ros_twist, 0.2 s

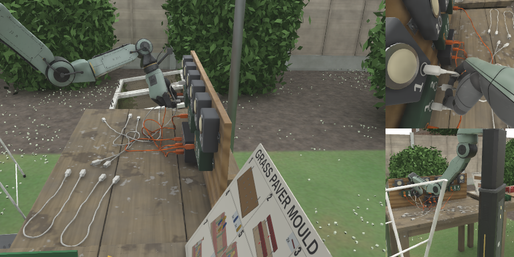R 758 -202 128, 65 -7 -76, -59 -68 -44, 2, tips 23 40 129, 25 68 132, 8 55 75, -14 53 66. Base. Camera -85 -1376 613, 58 72 -38, 79 -62 3

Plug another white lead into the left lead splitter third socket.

twist: {linear: {x: 0.022, y: -0.015, z: 0.007}, angular: {x: 0.10, y: 0.11, z: 0.14}}
gripper: {position: 0.000}
thumb: {thumb_x: 0.000, thumb_y: 0.000, thumb_z: 0.000}
index: {index_x: 0.000, index_y: 0.000, index_z: 0.000}
middle: {middle_x: 0.000, middle_y: 0.000, middle_z: 0.000}
ring: {ring_x: 0.000, ring_y: 0.000, ring_z: 0.000}
cmd_vel: {linear: {x: 0.000, y: 0.000}, angular: {z: 0.00}}
